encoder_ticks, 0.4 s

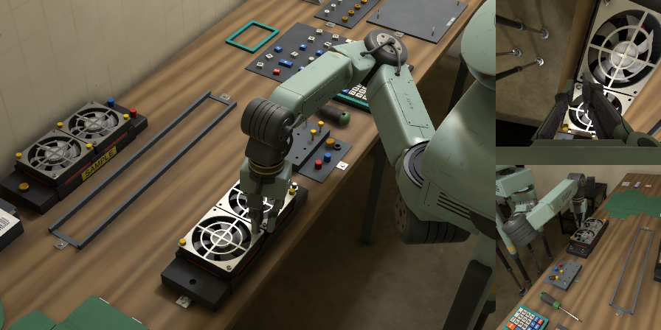R joints 50 100 -67 138 -67 97 -18, 499 109 81, 0 0 -100, 94 34 0, 13. Torso joints 574. Base. Camera 20 813 1025, 43 -59 -68, -80 -60 1
2613,3185,1281,3620,1291,3153,1844,13,574,0,0,2048

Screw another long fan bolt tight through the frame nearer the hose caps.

2620,3170,1291,3628,1291,3166,1201,13,574,0,0,2048
